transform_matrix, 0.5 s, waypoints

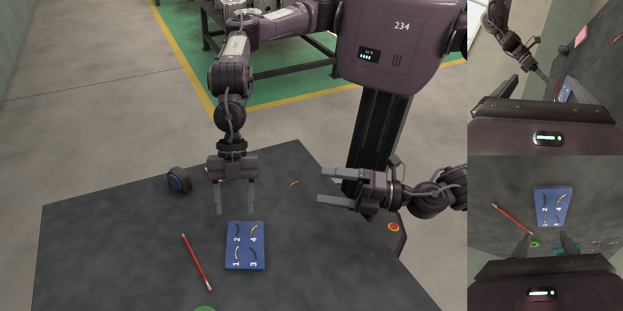R 719 -95 112, 39 30 -87, -61 79 -1, 60. L 575 51 146, 37 -93 -2, -24 -7 -97, 110. Camera 1115 228 698, -60 -48 -64, -60 80 -4
right matrix: -0.685 -0.614 0.393 0.719 -0.538 0.789 0.297 -0.095 -0.492 -0.008 -0.870 0.112; gripper: 0.060
left matrix: -0.899 -0.241 0.366 0.575 -0.359 -0.073 -0.931 0.051 0.251 -0.968 -0.021 0.146; gripper: 0.110

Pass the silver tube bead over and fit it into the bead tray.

done
